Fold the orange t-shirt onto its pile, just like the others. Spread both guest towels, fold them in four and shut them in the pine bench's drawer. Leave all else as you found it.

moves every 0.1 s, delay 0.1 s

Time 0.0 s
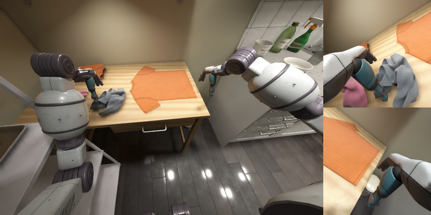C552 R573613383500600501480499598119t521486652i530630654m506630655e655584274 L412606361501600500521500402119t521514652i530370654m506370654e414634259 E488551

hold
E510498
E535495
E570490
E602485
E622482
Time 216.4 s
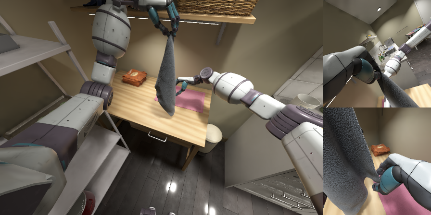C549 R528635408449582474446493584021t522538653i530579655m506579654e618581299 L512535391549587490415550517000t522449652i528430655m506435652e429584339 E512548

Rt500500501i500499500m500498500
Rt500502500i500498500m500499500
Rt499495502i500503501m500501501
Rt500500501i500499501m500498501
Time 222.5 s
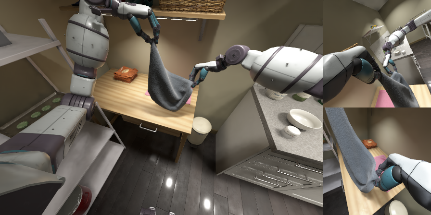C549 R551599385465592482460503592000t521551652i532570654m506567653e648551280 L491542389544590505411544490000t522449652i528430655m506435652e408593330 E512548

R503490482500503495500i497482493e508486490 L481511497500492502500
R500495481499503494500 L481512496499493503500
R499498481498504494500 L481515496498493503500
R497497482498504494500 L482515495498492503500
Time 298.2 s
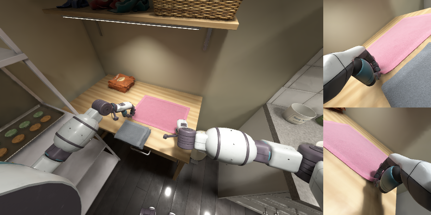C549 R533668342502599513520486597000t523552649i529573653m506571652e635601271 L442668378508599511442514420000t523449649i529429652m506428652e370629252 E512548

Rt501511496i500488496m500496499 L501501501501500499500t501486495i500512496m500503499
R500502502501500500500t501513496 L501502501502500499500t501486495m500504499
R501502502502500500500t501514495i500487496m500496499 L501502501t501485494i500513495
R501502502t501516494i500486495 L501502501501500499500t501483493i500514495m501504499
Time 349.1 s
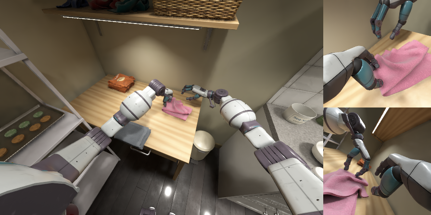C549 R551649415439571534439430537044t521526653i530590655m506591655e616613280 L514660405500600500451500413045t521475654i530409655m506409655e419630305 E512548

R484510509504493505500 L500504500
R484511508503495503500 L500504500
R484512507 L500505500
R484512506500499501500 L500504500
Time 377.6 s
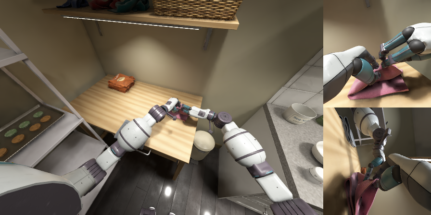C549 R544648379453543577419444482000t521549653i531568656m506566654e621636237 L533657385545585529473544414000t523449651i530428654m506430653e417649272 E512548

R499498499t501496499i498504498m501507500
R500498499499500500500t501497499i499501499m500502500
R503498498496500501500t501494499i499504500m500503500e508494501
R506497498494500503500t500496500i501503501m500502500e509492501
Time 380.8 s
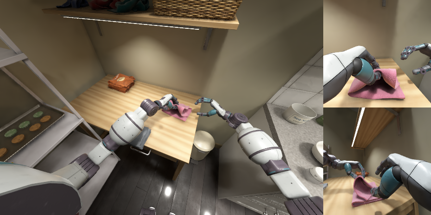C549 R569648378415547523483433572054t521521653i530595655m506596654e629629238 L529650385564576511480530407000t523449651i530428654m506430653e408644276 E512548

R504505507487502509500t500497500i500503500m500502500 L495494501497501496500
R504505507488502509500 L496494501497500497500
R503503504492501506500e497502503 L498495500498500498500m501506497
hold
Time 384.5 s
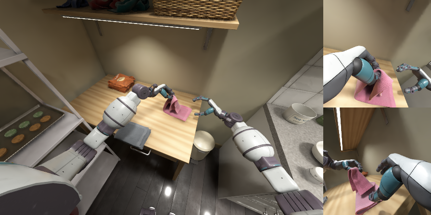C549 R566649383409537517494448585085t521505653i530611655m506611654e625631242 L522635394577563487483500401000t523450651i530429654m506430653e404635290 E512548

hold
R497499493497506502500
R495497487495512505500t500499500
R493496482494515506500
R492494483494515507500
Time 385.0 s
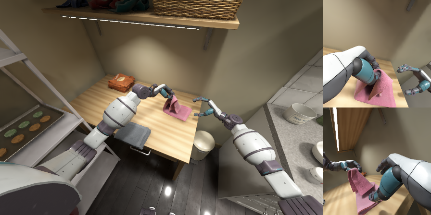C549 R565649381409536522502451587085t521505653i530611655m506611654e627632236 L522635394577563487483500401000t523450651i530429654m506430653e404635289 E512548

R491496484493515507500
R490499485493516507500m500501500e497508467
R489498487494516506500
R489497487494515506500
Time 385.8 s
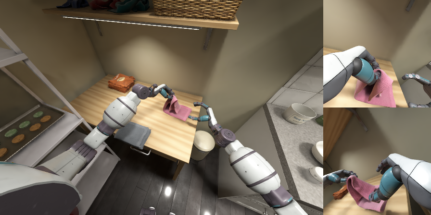C549 R559646372419527553545470584086t521505653i530611655m506612654e629634214 L522635394577562487483500401000t523450651i530429654m506430653e404635290 E512548

R487500492494515506500
R487499493494515506500t500499500
R487499494493515506500
R488499495493515506500e480516499
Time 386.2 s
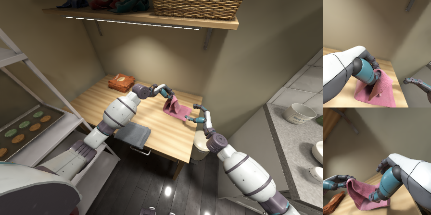C549 R554645368431525568566483573087t521505653i530612655m506612654e628636212 L522635394577563487483500401000t523450651i530429654m506430653e404635290 E512548

R488500497494515506500
R487501497494515506500
R487499498494514506500
R487499500494514506500
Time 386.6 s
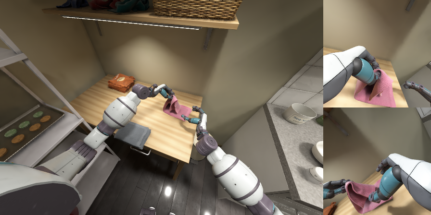C549 R550645367444526579581496558087t521504653i530612655m506612654e618643211 L522635394577563487483500401000t523450651i530429654m506430653e404635290 E512548

R486500501494514506500
R485501501494514506500
R484501501494514505500
R483502502494514505500
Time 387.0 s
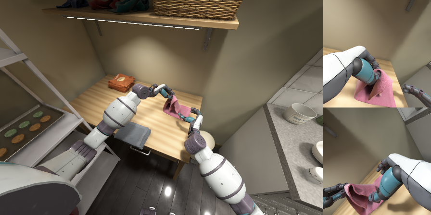C549 R545645367458528586591508542087t521504653i530612655m506612654e603651214 L522635394577563487483500401000t523450651i530429654m506430653e404635290 E512548

R483502503494514506500
R482503504494514506500
R481502504494514506500
R480502504494514505500
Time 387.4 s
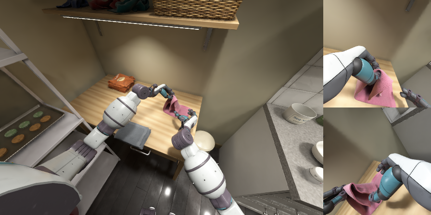C549 R540646367471532590595517525087t521504653i530612655m506612654e583658219 L522635394577563487483500401000t523450651i530429654m506430653e404635290 E512548

R480503504494514505500
R480503505494514505500
R480504506494514506500
R479504506494514506500e453497522
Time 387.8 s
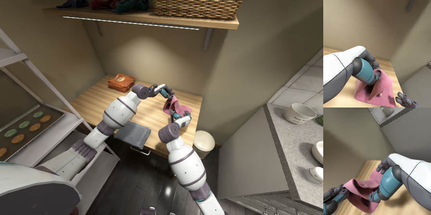C549 R532648369488539591596526502087t521504653i530612655m506612654e562660225 L522635394577563487483500401000t523450651i530429654m506430653e404635290 E512548

R478505506494514506500e463494527
R480504506494513505500e474492531
R487503504496509503500e486495522
hold
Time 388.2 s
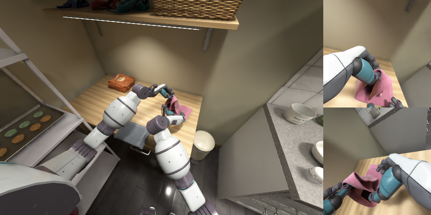C549 R524650371502545589592534481087t521504653i530612655m506612654e547659236 L522635394577563487483500401000t523450651i530429654m506430653e404635290 E512548

hold
hold
hold
hold
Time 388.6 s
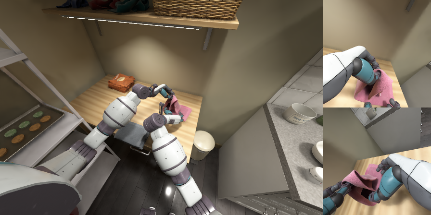C549 R523650372504547588591534477087t521504653i530612655m506612654e545658238 L522635394577563487483500401000t523450651i530429654m506430653e404635290 E512548

hold
hold
hold
R501501505e505498506
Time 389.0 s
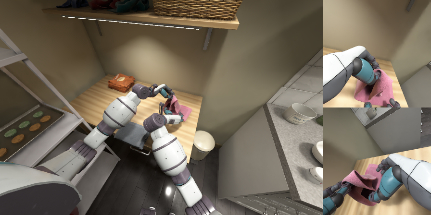C549 R523650371504547588591534478087t521504653i530612655m506612654e545658238 L522635394577563487483500401000t523450651i530429654m506430653e404635290 E512548

R503502511e510497513
R504502514e513496517
R504504514t500501500e513496516
R504503514e509496513
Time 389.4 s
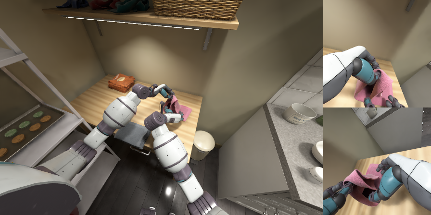C549 R524651375504547588591534478087t521504653i530612655m506612654e548657242 L522635394577563487483500401000t523450651i530429654m506430653e404635290 E512548

R504502514t501500500e505496511
R504503513t500501500i500499500m500499500e505496511
R504502513e509495513
R504503513e512494515
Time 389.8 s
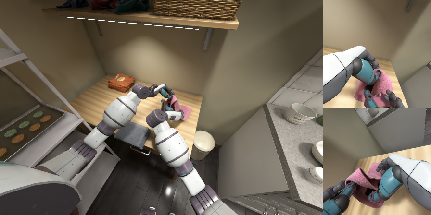C549 R525652380504547588591534478087t522504653i530612655m506612654e551655247 L522635394577563487483500401000t523450651i530429654m506430653e404635290 E512548

R504503513e512494515
R504503513i500499500e508495513
R503503513
R502501508
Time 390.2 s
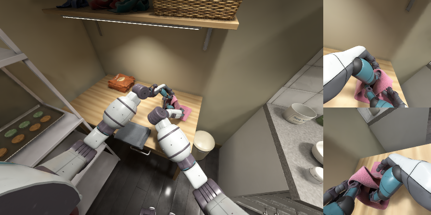C549 R527653386504547588591534477085t521505653i530611655m506611654e555653253 L522635394577563487483500401000t523450651i530429654m506430653e404635290 E512548

hold
hold
R500500500t500502500i500498500m500498500
Rt500501500i499500500m501500500
Rt500510500i500494500m500497500
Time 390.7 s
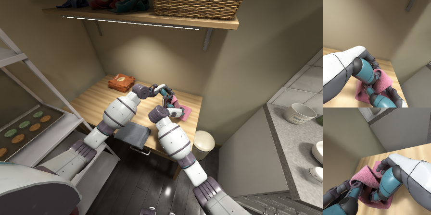C549 R527653388504547588591534478085t521505653i530610655m506611654e555653254 L522635394577563487483500401000t523450651i530429654m506430653e404635290 E512548

Rt501520500i500487500m500493500
Rt501528498i500482499m500490499
Rt501525496i500482498m500488498
Ri500487498m500488499
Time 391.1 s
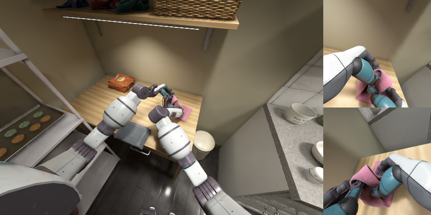C549 R527653388504547588591534478049t522529653i530594654m506602654e555652254 L522635394577563487483500401000t523450651i530429654m506430653e404635290 E512548

Rt500505499i500493499m500490500
Rt500498501i500498500
Rt499494502i500502501m500498501
Rt499488503i500507502m500502501
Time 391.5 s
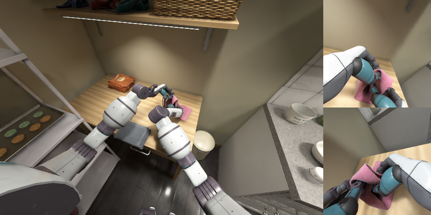C549 R527653388504547588591534478030t523537651i530585653m506590653e555652254 L522635394577563487483500401000t523450651i530429654m506430653e404635290 E512548

Rt499486502i500509502m500504501
Rt500489501i500507501m500504500
Rt500494500i500504500
Rm500501500
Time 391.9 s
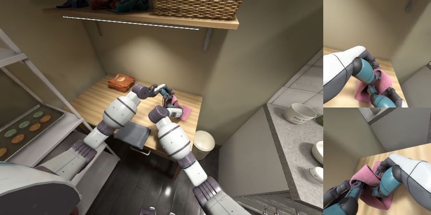C549 R527653388504547588591534478049t521524653i530593655m506594654e555652254 L522635394577563487483500401000t523450651i530429654m506430653e404635290 E512548

hold
Rt500503500i500498500m500499500
Rt500501500i500499500m500500501
Rt500508499i500495499m500498499
Rt501514498i500491499m500495499
Rt501521496i500487498m500493498
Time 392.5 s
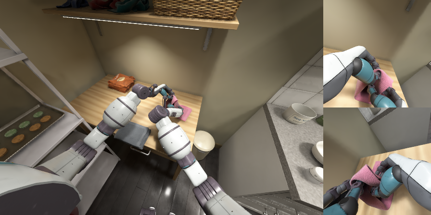C549 R527653388504547588591534478046t522526653i530591654m506594654e555652254 L522635394577563487483500401000t523450651i530429654m506430653e404635290 E512548

Rt502523494i500485497m500491498
Rt501519495i500486497m500491499
Rt501513497i500490498m500492499
Rt500508498i500492498m500493499
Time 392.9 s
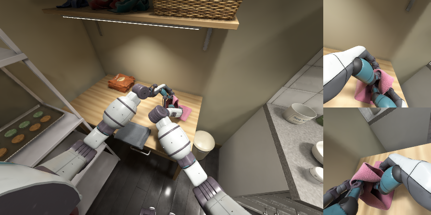C549 R527653388504547588591534478008t523550647i530575651m506583652e555652254 L522635394577563487483500401000t523450651i530429654m506430653e404635290 E512548

Rt500509498i500492498m500494499
Rt500510497i500490497m500494499
Rt501510497m500495500
Rt501511496i499488496m500495499
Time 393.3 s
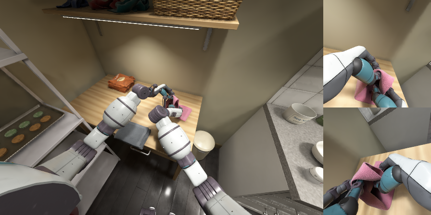C549 R527653388504547588591534478004t524552648i530575652m506577652e555652254 L522635394577563487483500401000t523450651i530429654m506430653e404635290 E512548

Rt500512496i499487497m500495499
Rm500495499
Rt501514495i500486496m501494499
Rt501515494i500485495
Rt501516494m500494498
Ri500485495m500494498
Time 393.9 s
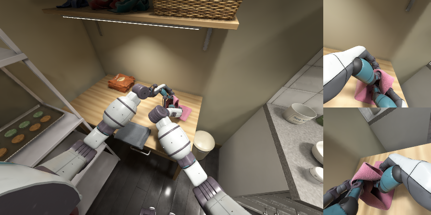C549 R527653388504547588591534478002t524551650i530574654m506574653e555652254 L522635394577563487483500401000t523450651i530429654m506430653e404635290 E512548

hold
Rt501517494i499484495m500494498
Ri499484494
Rt501518493m500493498
Ri500483494
hold
Rt501519493m501493497
hold
Ri499482493m501492497
Rt501520492
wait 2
R502499500500496496500 L500500499501500501500
R505498499501491491500 L501500497502500502500
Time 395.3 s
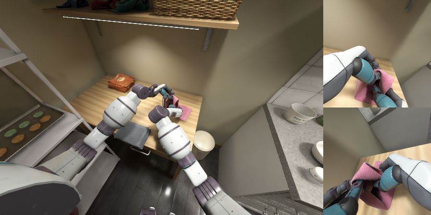C549 R527653388504547588591534478002t523551651i529574654m506573654e555652254 L522635394577563487483500401000t523450651i530429654m506430653e404635290 E512548

R508498499502488487500 L501500496504500503500
R509498499502487486500i500481493 L502500495504500503500
R509497499502487486500 L501501495504500503500
R508498500503487487500e538495495 L501502495504500503500
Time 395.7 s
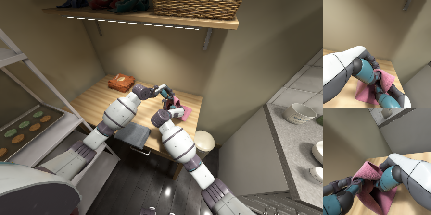C549 R529653388499545589598520492002t524551651i530574654m506572654e566653252 L522635393575566490483504401000t523450651i530429654m506430653e404636289 E512548

R508499500503487487500e538494496 L501503496504500503500
R508498500502487487500e537493496 L502502496504500502500
R508499500502488486500e535493496 L502503495504500503500
R508498500502487486500 L502502495504500503500
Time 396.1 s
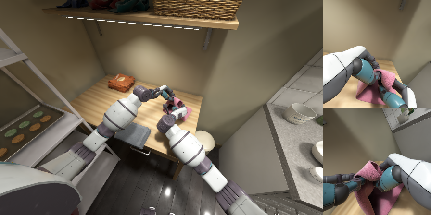C549 R533652388491544590600501510002t525551651i530574655m506572654e580651250 L522636391572569494483508402000t523450651i530429654m506430653e403636287 E512548

R507499500502487486500m500493497 L502502496504500503500
R508498501503487487500 L502503496504500503500e497500498
R507500501503487487500 L502503496504500503500
R508500501502487487500 L501503496504500503500
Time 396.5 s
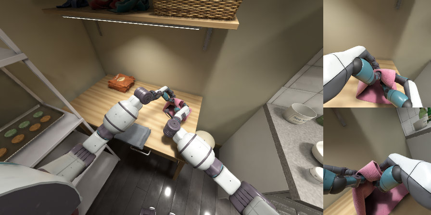C549 R535651388484543589595481526001t526551651i530574655m506571654e594647249 L523638389569572498483513402000t523449651i530428654m506430653e403637286 E512548

R507499501502487487500 L502504496504500503500
R507498501502487487500 L502504495504500503500
R507499501502487486500 L503504495505500503500
R507500501502486486500e532479501 L503504495506500504500
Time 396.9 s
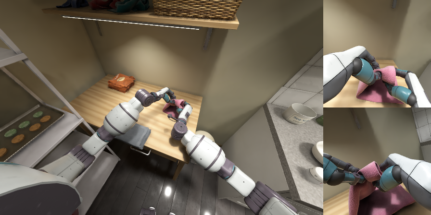C549 R538651389477545587583463541001t527551651i530574655m506571653e607641248 L523639388566575502482518403000t523449651i530428654m506430653e403638285 E512548

R507500502503486485500e532478502 L503505495506500505500
R507500502503486485500t498521491 L502505496507499505500
R506502502502486485500 L503507495507499505500
R507501503502486486500 L503505495507500505500
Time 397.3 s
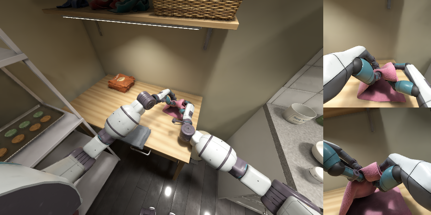C549 R540651389471547583565445553001t527551651i530573655m506570653e619633249 L524641387561579509481525405000t523449651i530428654m506430653e404640282 E512548

R506500503502486486500 L503505495507500506500
R506501502502486486500i499481493 L503507496507500506500
R506501503502486485500 L504508495507500505500
R507502503502486485500 L503507495507500505500
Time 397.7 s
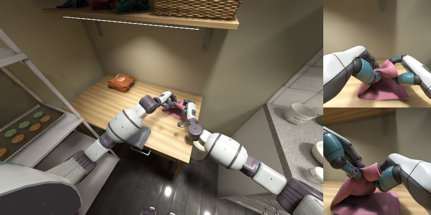C549 R542651390466551579541433562001t527550651i530573655m506570653e628625249 L525644385555582517479533408000t523449651i530428654m506430653e405642279 E512548

R506502503502486485500m500494497 L503509495507499505500
R506502503502486486500 L503509495507499505500
R506502504502486486500 L504509495507500505500
R506502504502486486500 L504509495507500505500
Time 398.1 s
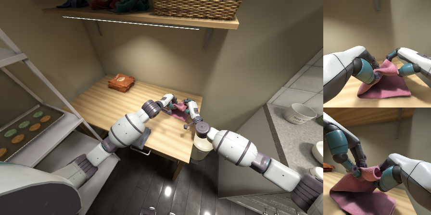C549 R544653391463557574514425565000t527550651i530573655m506569653e635617251 L526647383549584526478540411000t523449651i530428654m506430653e407645275 E512548

R505502504502486485500 L504510496507500505500
R505503504502486485500e510483507 L504510495507500505500
R504503504502485485500 L504510495508500506500
R504503504502486486500 L504510495507499505500
